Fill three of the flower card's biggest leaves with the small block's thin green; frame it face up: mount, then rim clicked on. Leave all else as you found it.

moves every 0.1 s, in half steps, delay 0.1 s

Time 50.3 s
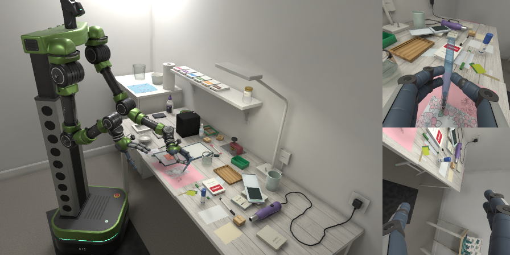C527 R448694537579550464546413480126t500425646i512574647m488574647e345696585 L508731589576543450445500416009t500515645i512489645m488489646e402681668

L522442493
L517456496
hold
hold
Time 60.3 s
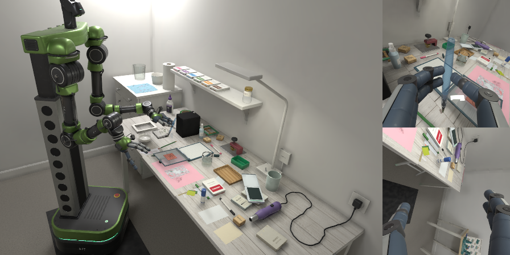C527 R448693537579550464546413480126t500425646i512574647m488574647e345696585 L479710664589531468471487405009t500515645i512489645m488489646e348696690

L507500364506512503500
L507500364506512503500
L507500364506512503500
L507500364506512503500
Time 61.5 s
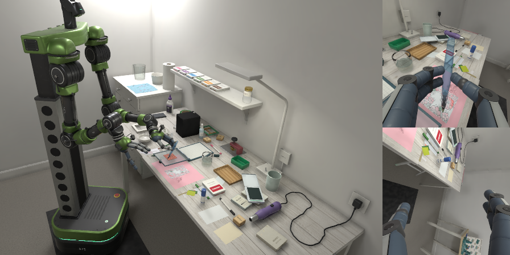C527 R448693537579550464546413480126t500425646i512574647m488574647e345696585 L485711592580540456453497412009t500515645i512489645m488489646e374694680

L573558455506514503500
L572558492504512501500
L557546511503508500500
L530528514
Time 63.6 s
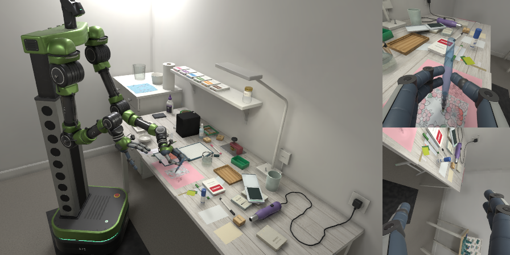C527 R448694537579550464546413480126t500425646i512574647m488574647e345696585 L497731587575543450444500417009t500515645i512489645m488489646e392687672

L500500494
L500500494
L503500497
L504500501
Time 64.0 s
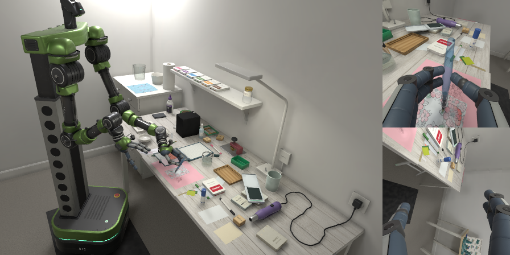C527 R448694537579550464546413480126t500425646i512574647m488574647e345696585 L496731586575543450444500417009t500515645i512489645m488489646e392687671

L503500505
L503502508
hold
hold
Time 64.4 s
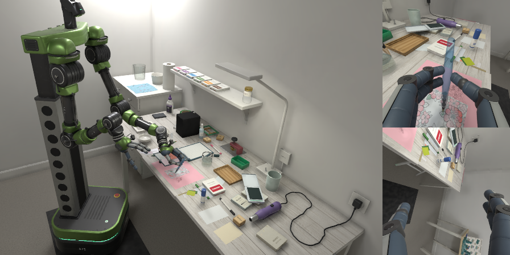C527 R448694537579550464546413480126t500425646i512574647m488574647e345696585 L497731586575543450444500417009t500515645i512489645m488489646e392687671

hold
hold
L499500504
L497500506
L495502506
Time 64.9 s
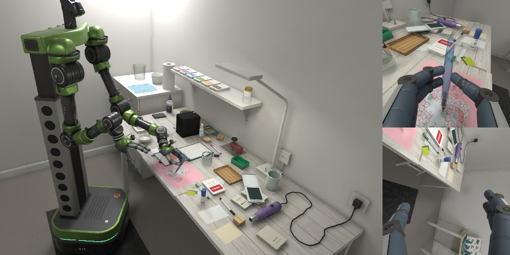C527 R448694537579550464546413480126t500425646i512574647m488574647e345696585 L497731587575543450444500417009t500515645i512489645m488489646e392687671

L492502503
L489500501
L489500501
L491500498
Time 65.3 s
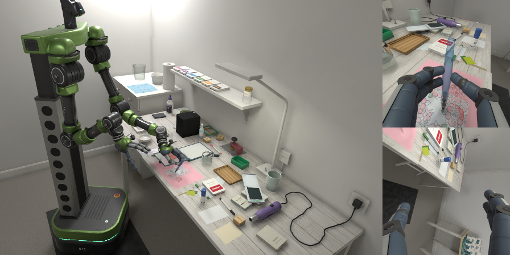C527 R448694537579550464546413480126t500425646i512574647m488574647e345696585 L496732588575543450444500417009t500515645i512489645m488489646e391687672

L496500496
L500500494
L501500493
L501502493
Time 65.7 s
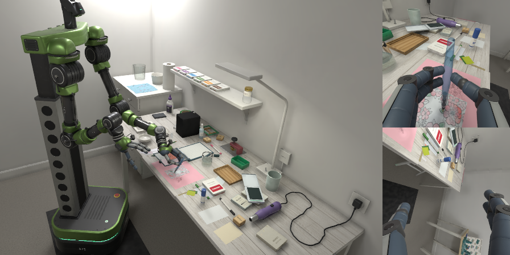C527 R448694537579550464546413480126t500425646i512574647m488574647e345696585 L496731587575543450444500417009t500515645i512489645m488489646e391688672

L501500493
L501500496i500514494m500517492
L504500498
L504502504
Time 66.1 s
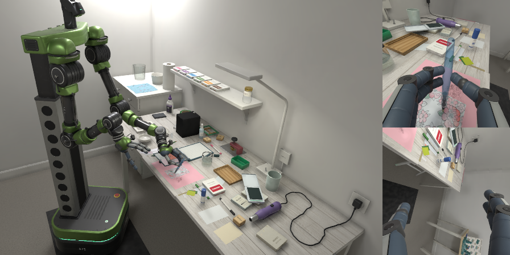C527 R448694537579550464546413480126t500425646i512574647m488574647e345696585 L496731586575543450444500417009t500515645i512489645m488489646e392687671

L505502507
L502502510
L502500510
L501500511
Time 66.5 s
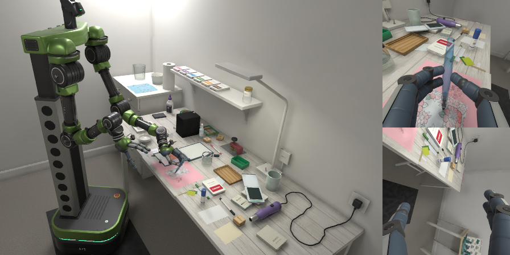C527 R448694537579550464546413480126t500425646i512574647m488574647e345696585 L497732586575543450444500417009t500515645i512489646m488489646e393687671

L501500511
L498500509
L493500505
L490500502
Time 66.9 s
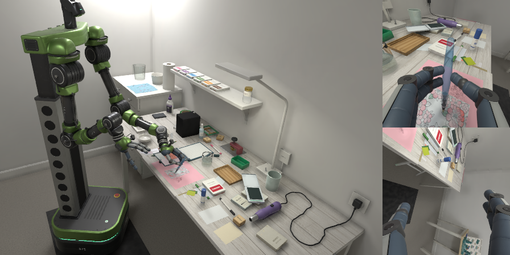C527 R448694537579550464546413480126t500425646i512574647m488574647e345696585 L497731588575543450444500417009t500515645i512489646m488489646e392687671

L489500501
L490500499
L491502498
L496502496
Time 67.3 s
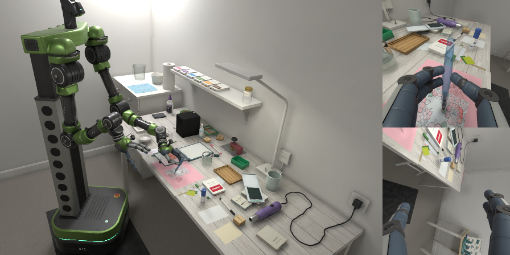C527 R448694537579550464546413480126t500425646i512574647m488574647e345696585 L496731588575543450444500417009t500515645i512489646m488489646e391688672

L500502494
L501500493
L502498491
L505486491
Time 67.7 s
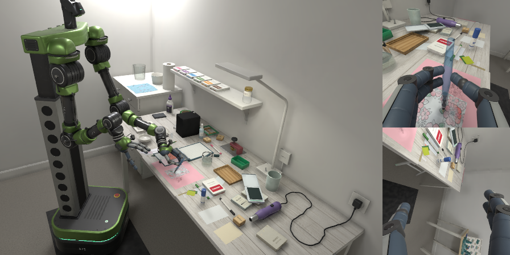C527 R448694537579550464546413480126t500425646i512574647m488574647e345696585 L496732587575543450444500417009t500515645i512489646m488489646e391687671

L511470491
L519450490
L525442493
L518456498
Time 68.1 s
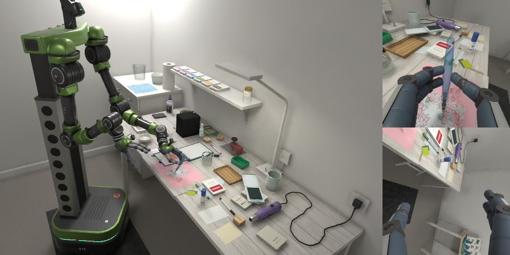C527 R448694537579550464546413480126t500425646i512574647m488574647e345696585 L498727585575543450444500417009t500515645i512489646m488489646e393687670

hold
L501494501
hold
hold
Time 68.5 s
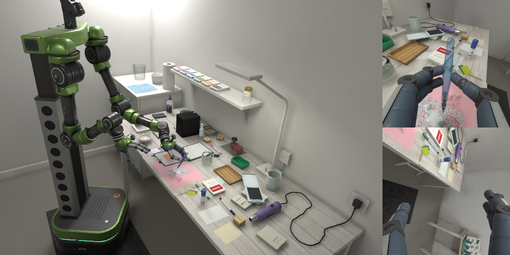C527 R448694537579550464546413480126t500425646i512574647m488574647e345696585 L500721584575543450444500417009t500515645i512489646m488489646e394686670

L495516503
L490530505
L485544508
L482546508
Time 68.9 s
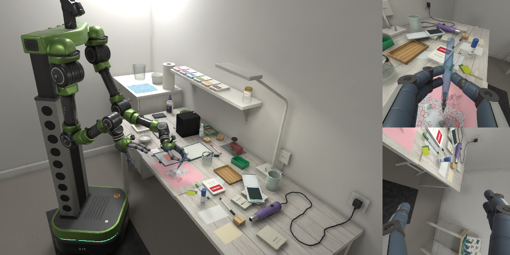C527 R448694537579550464546413480126t500425646i512574647m488574647e345696585 L500723584575543450444500417009t500515645i512489646m488489646e394686670

L484540509
L488530508
L493518505
hold
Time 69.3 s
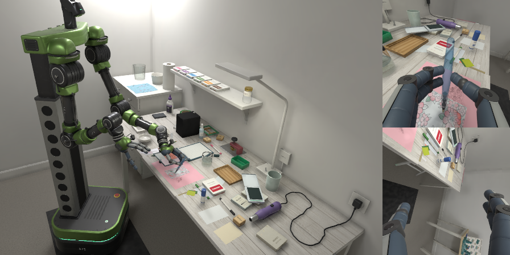C527 R448694537579550464546413480126t500425646i512574647m488574647e345696585 L498730586575543450444500417009t500515645i512489646m488489646e393687671

L499504501
L502500504
L502500507
L502500507
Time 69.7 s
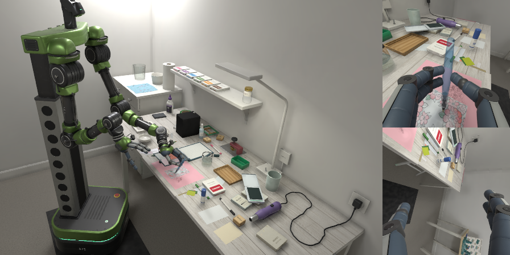C527 R448694537579550464546413480126t500425646i512574647m488574647e345696585 L497732586575543450444500417009t500515645i512489646m488489646e393687671

L500500508
L500498508
L504486504
L511472497
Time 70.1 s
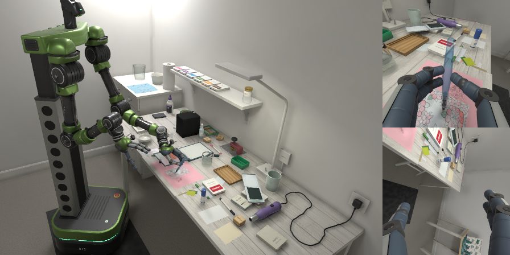C527 R448694537579550464546413480126t500425646i512574647m488574647e345696585 L498731587575543450444500417009t500515645i512489646m488489646e393687671

L515452486
L517442481
L512454484
hold
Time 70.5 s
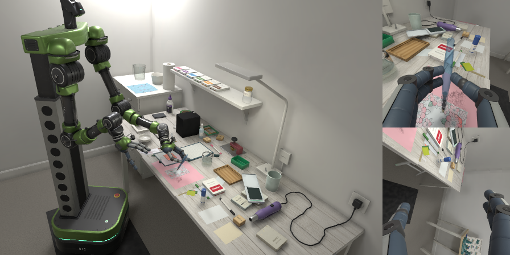C527 R448694537579550464546413480126t500425646i512574647m488574647e345696585 L500724585575543450444500417009t500515645i512489646m488489646e394686670

hold
hold
L496482513507504498500
L495462530515508498500
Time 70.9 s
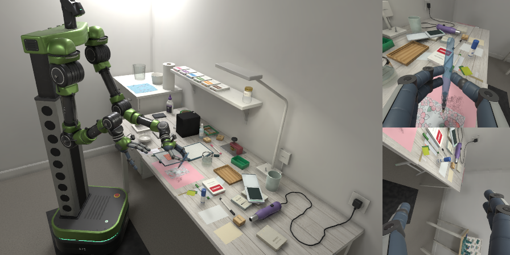C527 R448694537579550464546413480126t500425646i512574647m488574647e345696585 L501721584575543450444500417009t500515645i512489646m488489646e395685669

L492438554528514496500
L489426576537520495500
L485426597542524495500
L483438614545526495500
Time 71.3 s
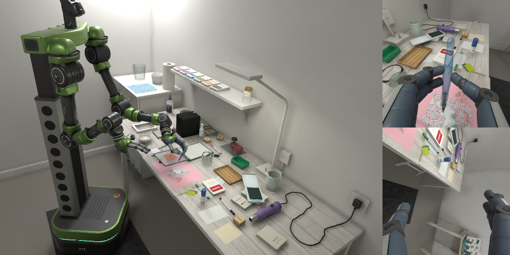C527 R448694537579550464546413480126t500425646i512574647m488574647e345696585 L500712591572548450438513422009t500515645i512489646m488489646e394687672

L483456624545528495500
L481470628544530496500i500515493
L480484630542532498500
L480492630540532498500
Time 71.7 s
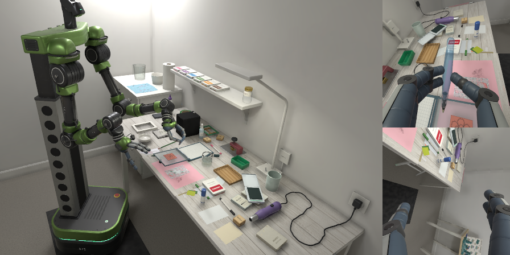C527 R448694537579550464546413480126t500425646i512574647m488574647e345696585 L497703612566559453427533440009t500515645i512489646m488489646e394687678

L480498630538528497500
L479500631536526492500
L479502631531518480500
L477502630529514467500
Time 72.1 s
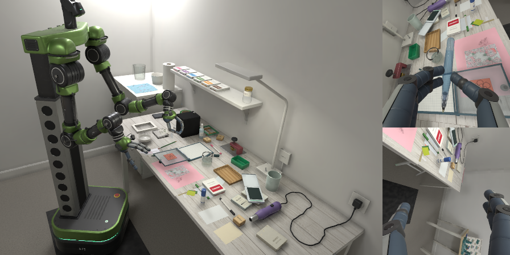C527 R448694537579550464546413480126t500425646i512574647m488574647e345696585 L493702635559568457420547463009t500515645i512489646m488489646e395688683

L474504630530512460500
L474504630535516458500
L477504630542520460500
L479504629549526463500
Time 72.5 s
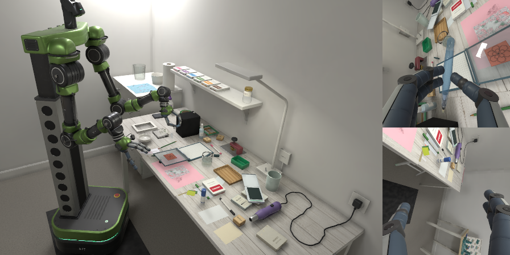C527 R448693537579550464546413480126t500425646i512574647m488574647e345696585 L489703658570562463430568480009t500515645i512489646m488489646e384692689

L478502626555530472500
L480502621560532481500
L481500617563534490500
L482500613564534498500
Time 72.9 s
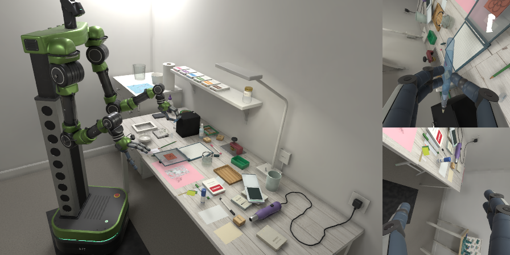C527 R448693537579550464546413480126t500425646i512574647m488574647e345696585 L486703681575558469443581515009t500515645i512489646m488489646e376694692

L482500613563534508500
L483500614560534517500
L485500618559534524500
L484504623555534531500
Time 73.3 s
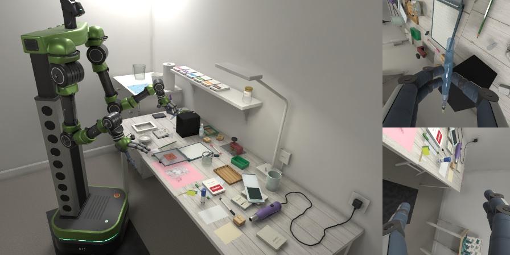C527 R448693537579550464546413480126t500425646i512574647m488574647e345696585 L483703699569568477449569551009t500515645i512489646m488489646e378694694

L484512625546534539500
L485526624536532546500
L487542620521528554500
L488558613513524557500
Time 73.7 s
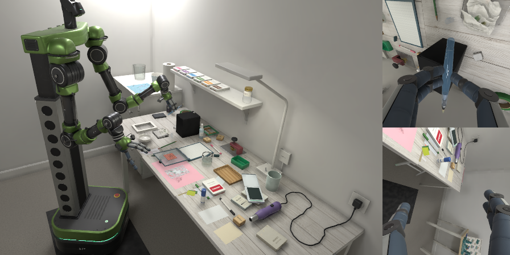C527 R448693537579550464546413480126t500425646i512574647m488574647e345696585 L479705723547587488453536580009t500515645i512489646m488489646e387691698

L489574603508526551500
L488588594511530539500
L489598584514536526500
L487604577517540518500
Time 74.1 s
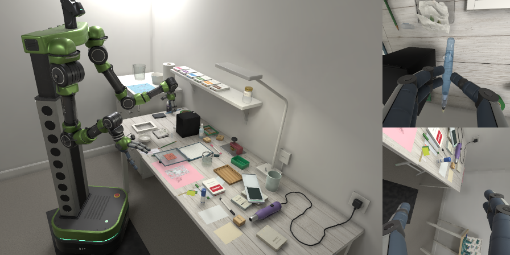C527 R448693537579550464546413480126t500425646i512574647m488574647e345696585 L477715740519598489457518588009t500515645i512489646m488489646e397686705

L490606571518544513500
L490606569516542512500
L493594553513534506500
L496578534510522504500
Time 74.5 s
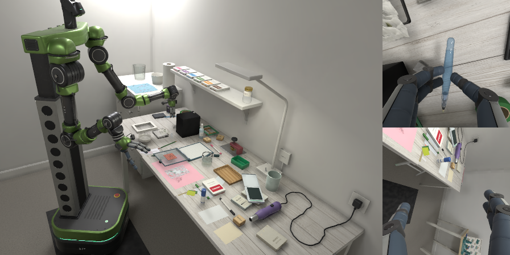C527 R448693537579550464546413480126t500425646i512574647m488574647e345696585 L474733754504600495479506597009t500515645i512489646m488489646e396686708

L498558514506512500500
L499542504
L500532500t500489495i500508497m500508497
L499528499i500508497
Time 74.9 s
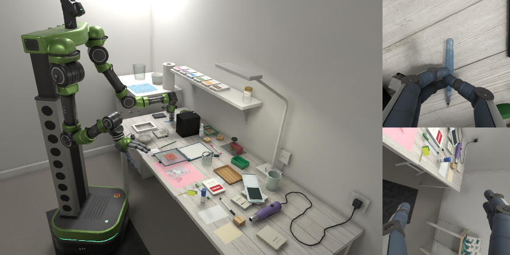C527 R448693537579550464546413480126t500425646i512574647m488574647e345696585 L474747761501600500492500600000t500503640i512497642m488498642e396686708

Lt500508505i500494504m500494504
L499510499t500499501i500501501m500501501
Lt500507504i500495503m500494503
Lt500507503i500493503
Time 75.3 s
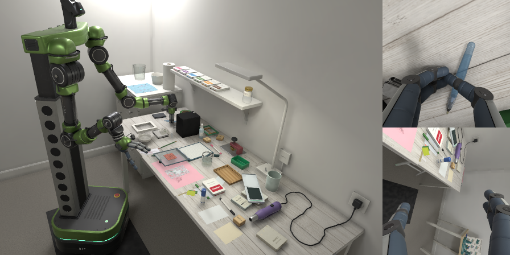C527 R448693537579550464546413480126t500425646i512574647m488574647e345696585 L474750761501600500492500600000t500505642i512496644m488496644e396686708

L499502499t500507503i500492503m500494502
Lt500506503i500492503m500495502
Lt500505503i500493503
L497504500t500505503
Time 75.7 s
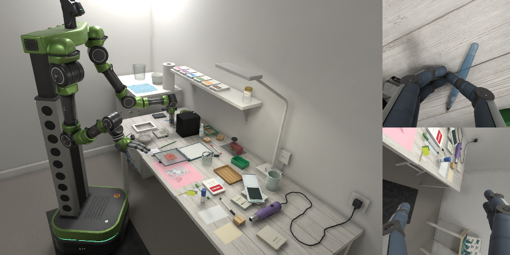C527 R448693537579550464546413480126t500425646i512574647m488574647e345696585 L474750761501600500492500600000t500509644i512492646m488491646e396686708

Lt500505502m500498501
Lt500505502i500495502m500499500
Lm500501500
L499504499
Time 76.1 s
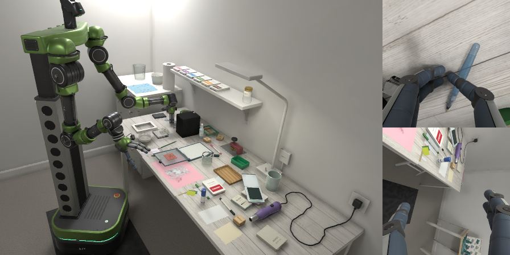C527 R448693537579550464546413480126t500425646i512574647m488574647e345696585 L474750761501600500492500600004t500510646i512490647m488489647e396686708

L499490499t500505501
L499472499
L497446500t500501500i500499500
L497430500t500497499i500503499
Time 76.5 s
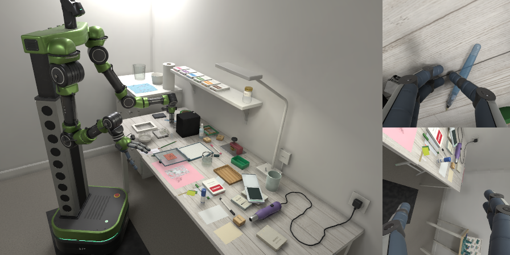C527 R448693537579550464546413480126t500425646i512574647m488574647e345696585 L474748761501600500492500600009t500514647i512486648m488490647e396686708

L497434500
L499450499i500503499
L499474499i500502499
hold
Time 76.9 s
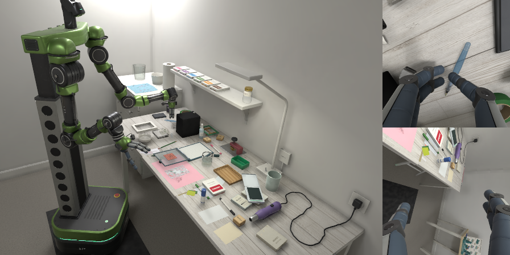C527 R448693537579550464546413480126t500425646i512574647m488574647e345696585 L474737761501600500492500600006t500512646i512488647m488490647e395686708

L499498499
hold
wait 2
L500498500m500499500
L500480500t500509500i500491500m500491500
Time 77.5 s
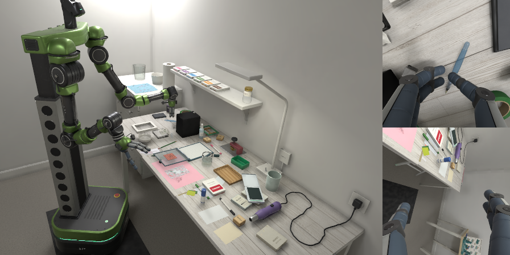C527 R448693537579550464546413480126t500425646i512574647m488574647e345696585 L474735761501600500492500600005t500512646i512490647m488490647e396686708

L497454500t500517500i500483500m500482500
L497420500t500524500i500476500m500475500
L497396500t500527500i500473500m500472500
L499382499t500528500i500471500m500472500
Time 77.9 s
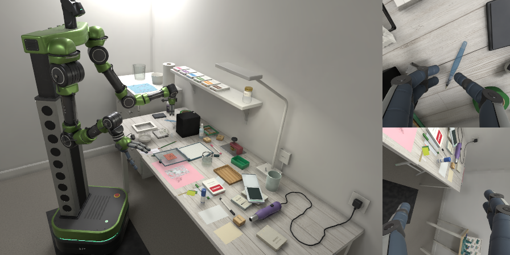C527 R448693537579550464546413480126t500425646i512574647m488574647e345696585 L474728761501600500492500600034t500526646i512476647m488476647e396686708

L499382499t500528499i500471499m500472499
L499402499t500528499i500471499m500472499
L499426499t500521500i500479500m500479500
L499460499t500515499i500485499m500484499
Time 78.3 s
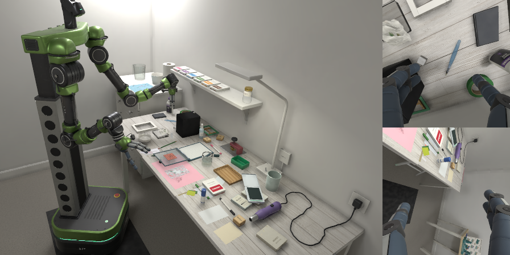C527 R448693537579550464546413480126t500425646i512574647m488574647e345696585 L474710761502600500492500600093t500556646i512446647m488446647e400683710

hold
hold
L497500500t500501500i500498500m500499500
hold
hold
